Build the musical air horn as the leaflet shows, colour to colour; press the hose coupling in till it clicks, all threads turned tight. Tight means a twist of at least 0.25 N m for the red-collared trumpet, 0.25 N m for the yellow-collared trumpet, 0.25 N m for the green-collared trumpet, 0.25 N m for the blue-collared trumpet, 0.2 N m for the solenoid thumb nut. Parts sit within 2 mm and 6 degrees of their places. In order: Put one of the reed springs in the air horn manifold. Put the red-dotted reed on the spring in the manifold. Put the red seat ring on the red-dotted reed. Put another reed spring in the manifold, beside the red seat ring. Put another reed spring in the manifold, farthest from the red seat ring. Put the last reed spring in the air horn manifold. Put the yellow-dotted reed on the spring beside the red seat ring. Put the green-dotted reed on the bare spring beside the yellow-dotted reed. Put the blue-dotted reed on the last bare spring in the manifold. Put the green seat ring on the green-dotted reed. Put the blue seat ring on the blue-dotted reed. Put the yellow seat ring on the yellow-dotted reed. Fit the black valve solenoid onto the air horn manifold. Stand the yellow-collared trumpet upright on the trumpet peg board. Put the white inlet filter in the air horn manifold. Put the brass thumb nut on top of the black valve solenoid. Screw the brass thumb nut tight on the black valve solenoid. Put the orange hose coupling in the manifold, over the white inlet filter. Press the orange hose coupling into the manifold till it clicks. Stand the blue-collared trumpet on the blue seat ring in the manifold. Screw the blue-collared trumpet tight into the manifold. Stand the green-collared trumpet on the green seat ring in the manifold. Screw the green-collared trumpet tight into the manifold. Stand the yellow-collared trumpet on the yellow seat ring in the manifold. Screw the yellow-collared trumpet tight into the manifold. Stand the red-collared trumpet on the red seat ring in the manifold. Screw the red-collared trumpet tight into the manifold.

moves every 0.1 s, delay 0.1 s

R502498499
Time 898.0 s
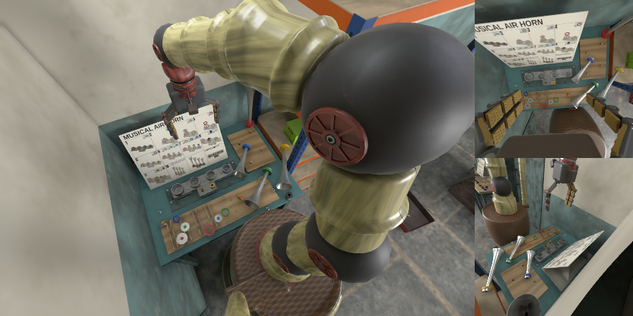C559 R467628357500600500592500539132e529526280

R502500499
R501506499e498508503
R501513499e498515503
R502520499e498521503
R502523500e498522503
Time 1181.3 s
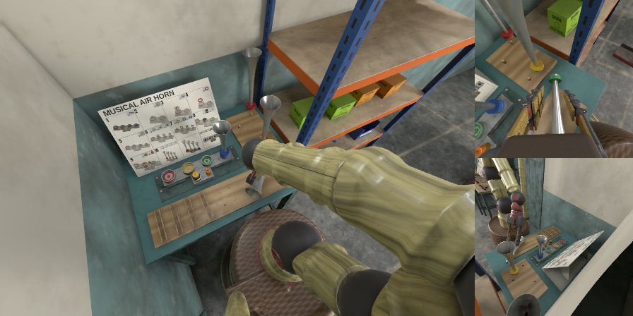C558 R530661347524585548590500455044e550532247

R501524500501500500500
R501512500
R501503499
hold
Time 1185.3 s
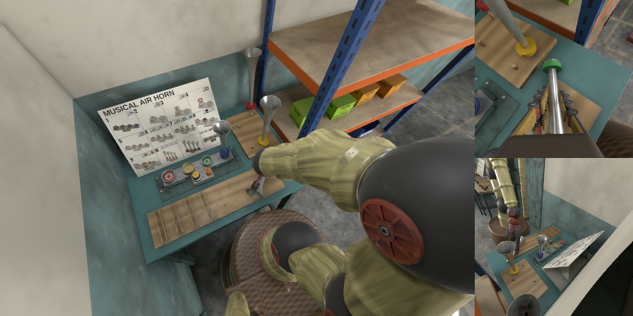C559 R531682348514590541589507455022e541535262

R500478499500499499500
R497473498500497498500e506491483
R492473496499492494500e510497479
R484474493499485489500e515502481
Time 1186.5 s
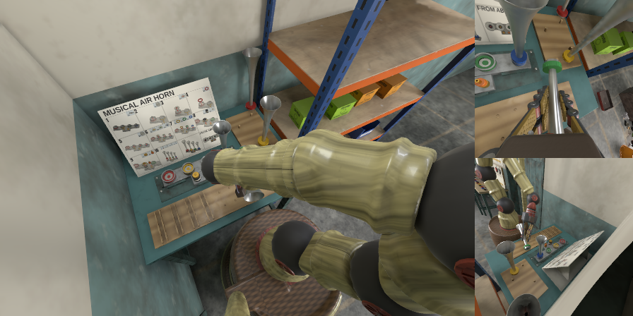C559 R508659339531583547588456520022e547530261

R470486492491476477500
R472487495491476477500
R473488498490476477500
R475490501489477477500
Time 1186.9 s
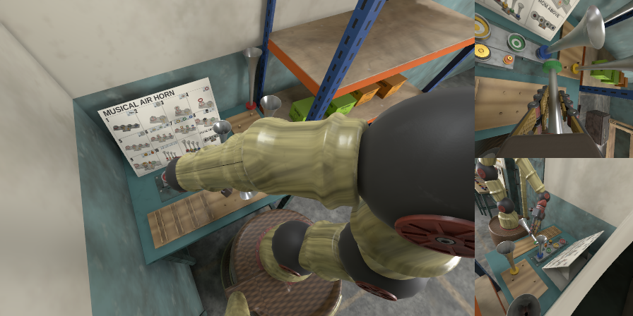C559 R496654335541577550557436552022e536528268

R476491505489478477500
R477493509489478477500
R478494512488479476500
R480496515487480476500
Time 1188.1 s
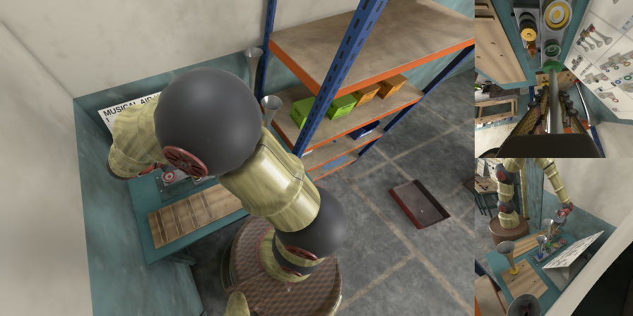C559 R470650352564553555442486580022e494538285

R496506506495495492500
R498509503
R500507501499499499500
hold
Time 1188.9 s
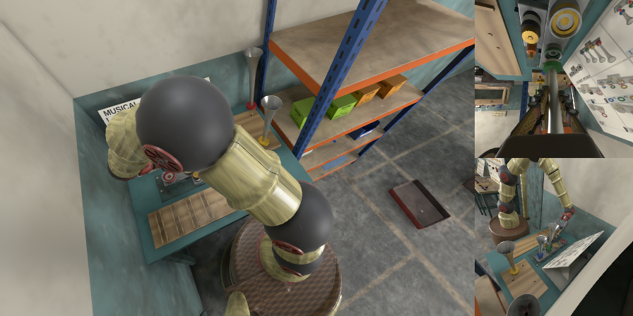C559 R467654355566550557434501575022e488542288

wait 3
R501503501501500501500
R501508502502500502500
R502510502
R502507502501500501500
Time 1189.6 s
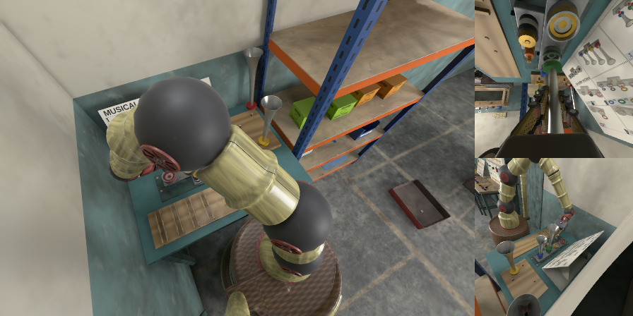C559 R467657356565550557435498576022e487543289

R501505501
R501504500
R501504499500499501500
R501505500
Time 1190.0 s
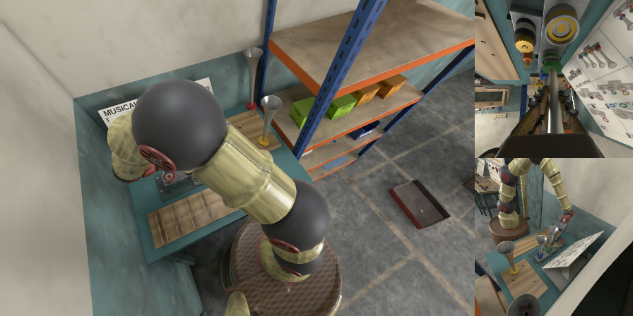C559 R467659357565550558435497576022e485545290

hold
hold
R502501500
R502497499
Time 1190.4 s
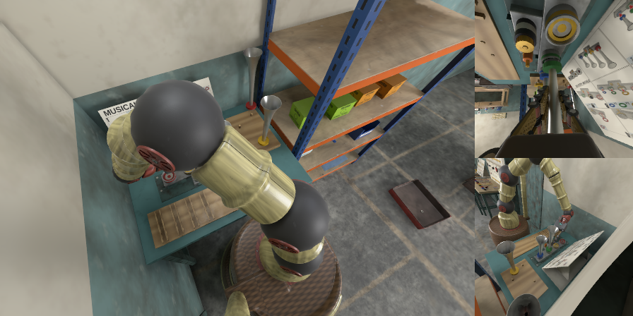C558 R467659357565549558434497575022e484545291

R503496497499500501500
hold
R502497497
R502499498
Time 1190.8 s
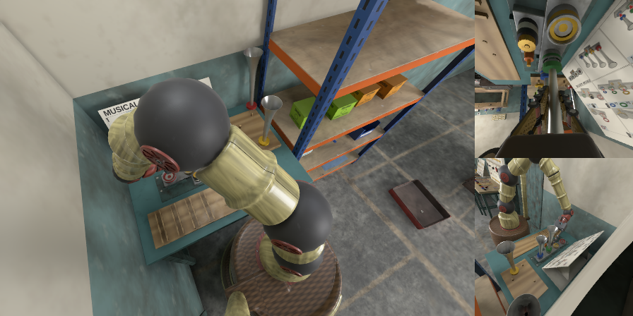C559 R468658356564551558434497575022e486544289

R502501499
R501501500
R501501499
R502501499
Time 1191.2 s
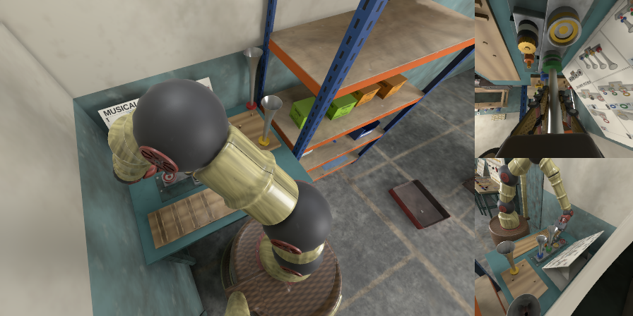C559 R468659356564551558434498575022e486544289

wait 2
R502501499500500500540
R502501499500500500540
R502501499500500500540
R502501499500500500540
R502501499500500500540
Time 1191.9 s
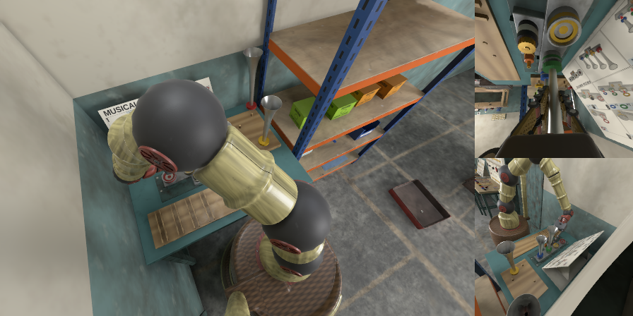C559 R468659356564551558434498575022e485544289

R502498500501500501540
R502498500500500501540
R502498499500500500540
R501498499500500500539
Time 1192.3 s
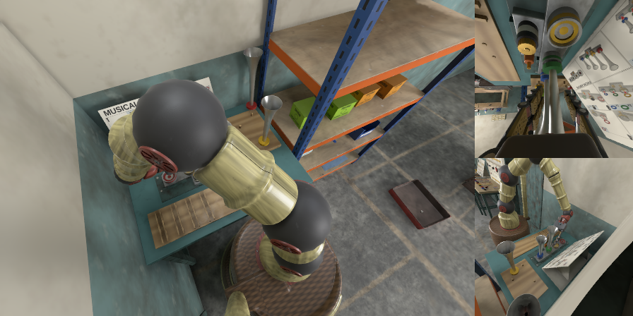C559 R468660356564551558434497575052e486544289

hold
hold
hold
hold
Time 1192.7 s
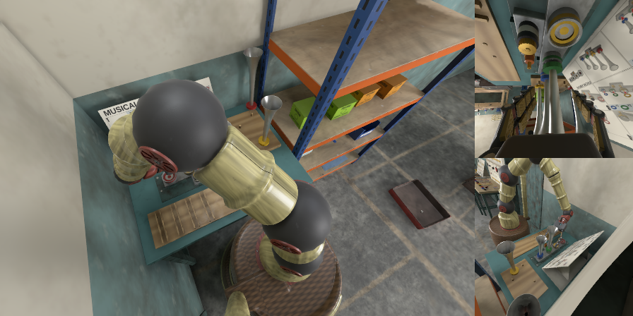C559 R468660356564551558434497575087e486544289

hold
R498497496
R491493490
R484483484498500502500
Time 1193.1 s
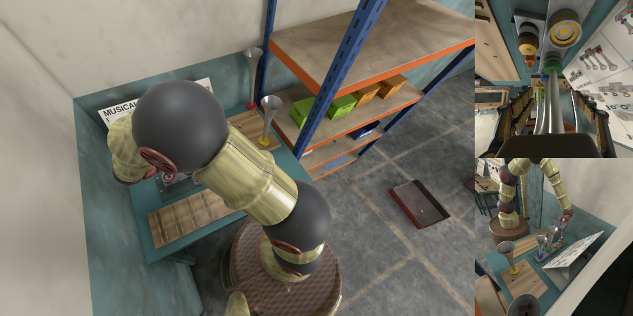C559 R467659355564551558434497575091e485544289

R479471480494500507500
R482459483489500513500
R490451489484500518500
R496446495480501522500
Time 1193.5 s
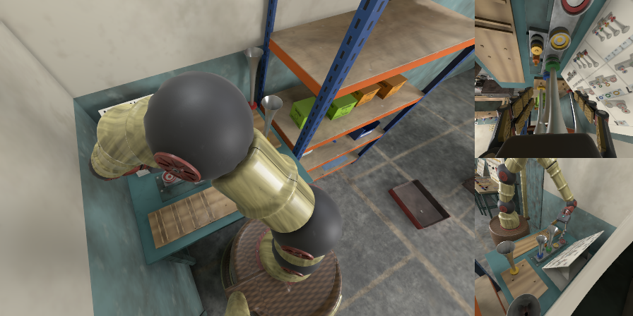C559 R460647348557564552434497575091e493538284

R500445499478501524500
R503448503478500524500
R509455508478500525500
R516467515479500524500
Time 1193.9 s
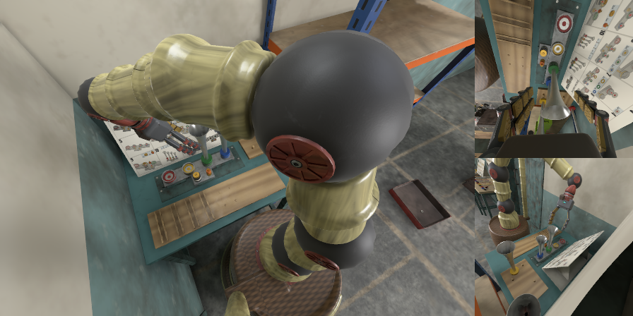C559 R459626348531591527435499576091e518526279

R525481522480500522500
R525495523485500517500
R518503516491500511500
R509506507496500505500
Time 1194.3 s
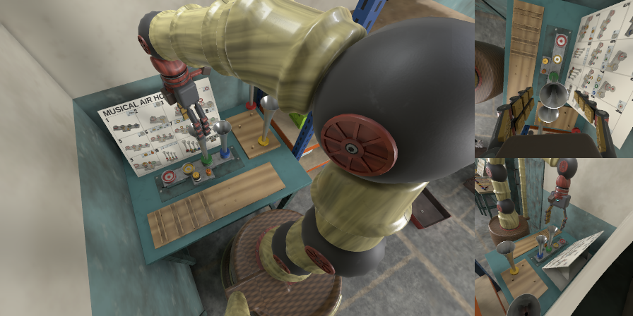C559 R467621356503600502435500576091e530524277

hold
hold
hold
hold
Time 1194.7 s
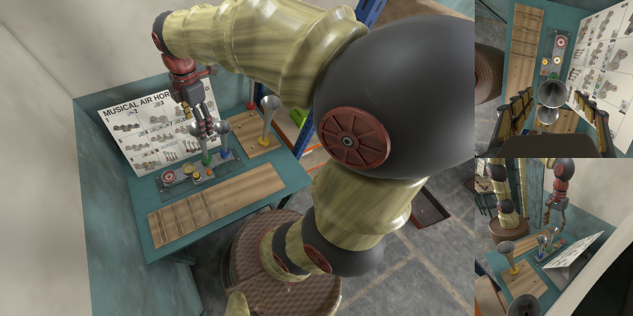C559 R468622357500600500435500576091e531524278

hold
hold
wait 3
R502504499
R503509499
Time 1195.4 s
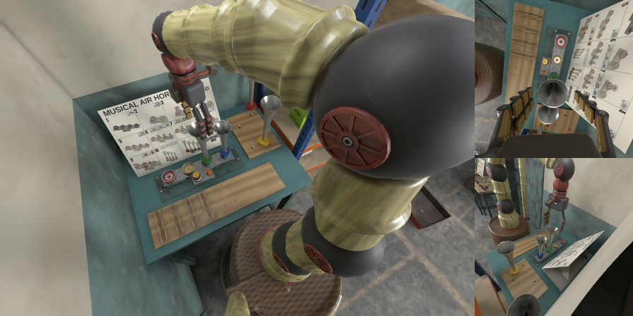C559 R468622357500600500435500576091e530524278

R503512499
R503510499
R502506499
hold
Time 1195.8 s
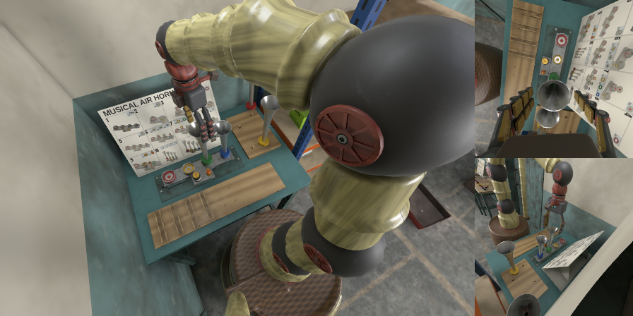C559 R469626357500600500435500576091e530525279

hold
hold
R502498500500500500476
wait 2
R501499499
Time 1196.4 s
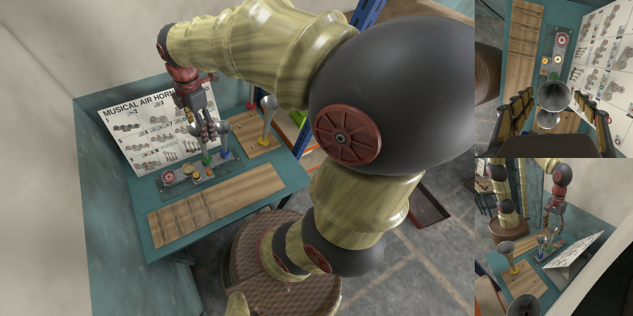C559 R469627357501600500435500576090e530525279

hold
hold
hold
hold
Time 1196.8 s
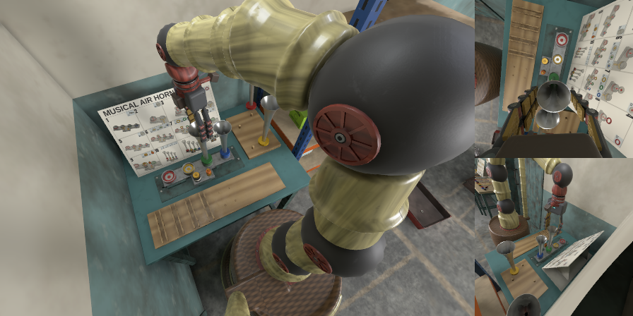C559 R469628357501600500435500576069e530525279

R502499499500512501500
R502499499500534501500
R502499499500551500500
R501499499500556500500
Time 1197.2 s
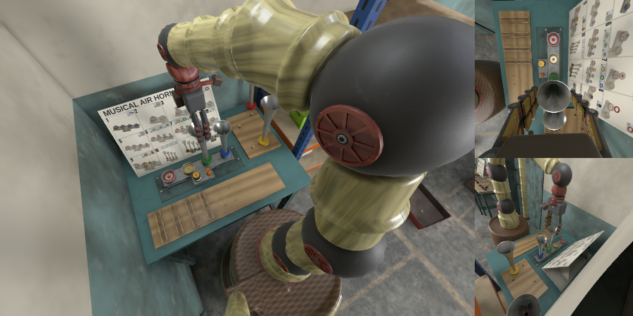C559 R469628357500600500453500588069e530525279

R501499500500556500500
R501499500500557501500
R501499500500557501500
R502499500500557500500
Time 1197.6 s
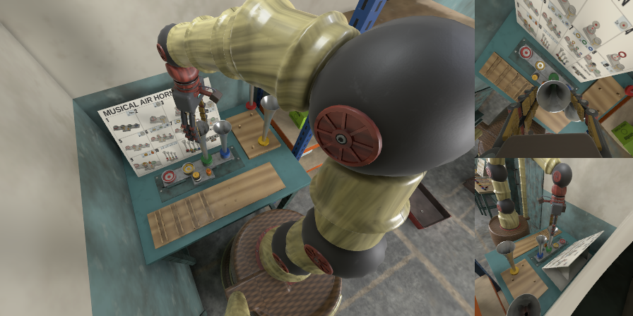C559 R469628357500600500542500591069e530525279

R502499500499556500500
R502499501500556500500
R502498501500556500500
R502498501500557500500
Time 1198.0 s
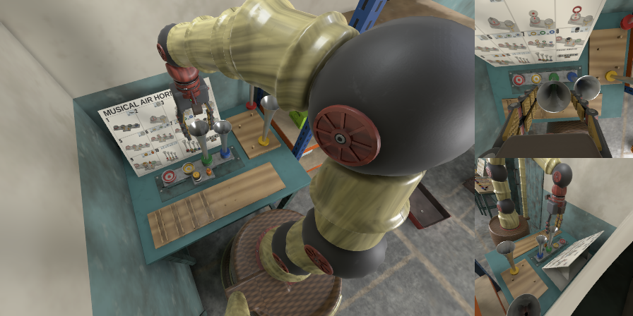C559 R469628357500600500595500532069e530525279

R502499501500557501500
R503499500500556500500
R503498500500556500500
R502498499500557500500
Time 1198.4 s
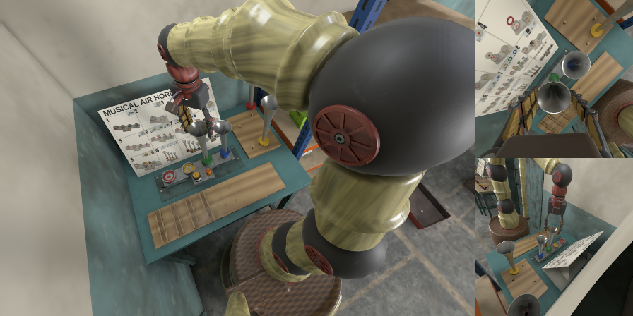C559 R469628357500600500588500453069e530525279

R502498499500557500500
R502498500500556500500
R502498500500556500500
R502498500500556500500
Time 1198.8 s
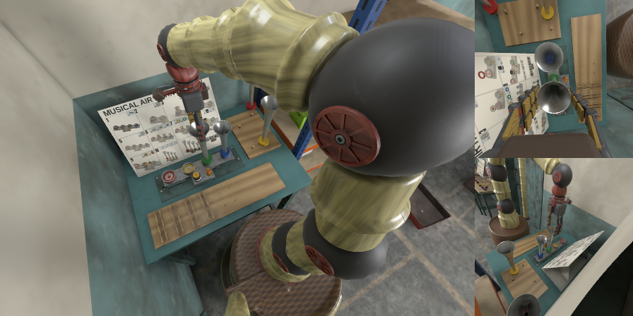C559 R469628357500600500525500403069e530525279

R502498500500557500500
R502498500500557500500
R502498500500544500500
R502498500500522500500
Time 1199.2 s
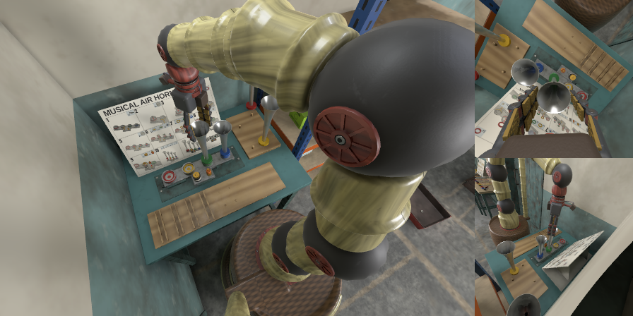C559 R469628357500600500455500411069e530525279

R502498500500506500500
hold
hold
R502498500500499500511
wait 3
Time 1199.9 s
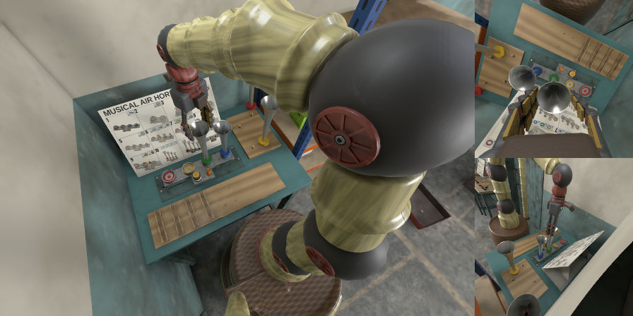C559 R469628357500600500438500421069e530525279

hold
hold
hold
hold
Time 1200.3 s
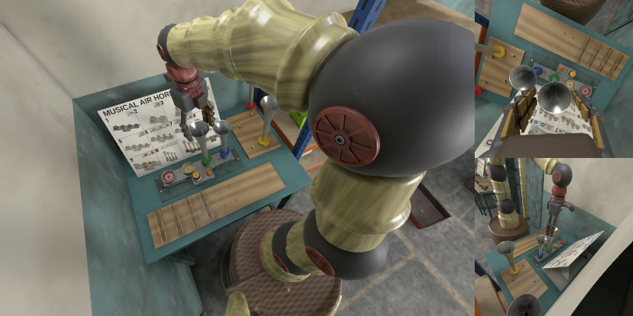C559 R469628357500600500439500421080e530525279

R502499499500487500500
R502499500500465500500
R501498500500448500500
R501498500500442500500
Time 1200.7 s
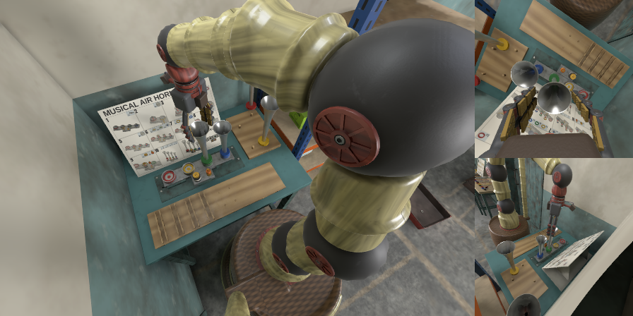C559 R469628357501600500458500409080e530525279

R501498499500441500500
R502498499500441501500
R502498499500442501500
R502499499501442500500
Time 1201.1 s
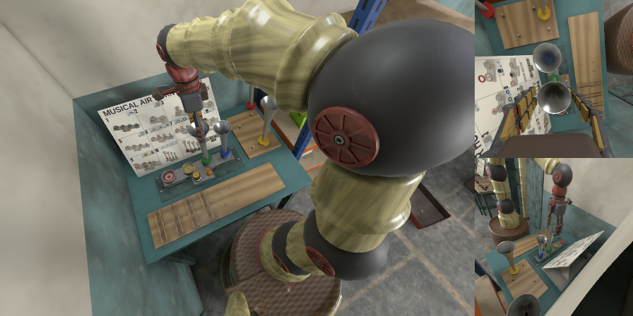C559 R469628357500600500540500408080e530525279

R501499500501441500500
R501499500500441500500
R502498500500442500500
R502498499500442500500
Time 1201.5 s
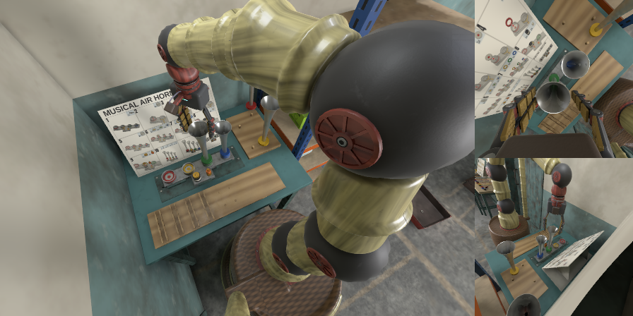C559 R469628357500600500595500470080e530525279

R501498499500441500500
R501499499501441500500
R501499500501441500500
R502499500501442500500
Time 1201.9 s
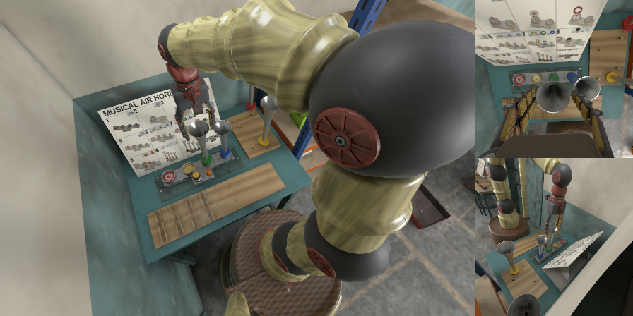C559 R469628357500600500586501552080e530525279

R502498500500442500500
R501498499500442499500
R501498499500441500500
R501499499500441500500
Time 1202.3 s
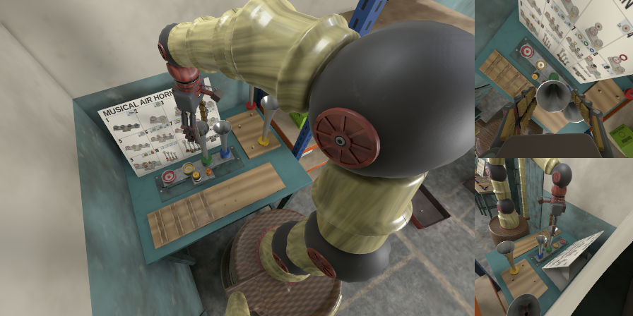C559 R469628357500600500518500598080e530525279

R502499500501441500500
R502499500501442500500e498497503
R501498499500442500500
R501498499500441500500
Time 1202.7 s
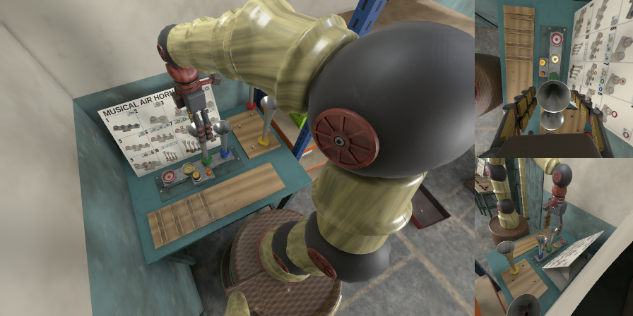C559 R469628357500600500446500584080e530525279

R501499499500454500500
R502498499500477500500
hold
hold
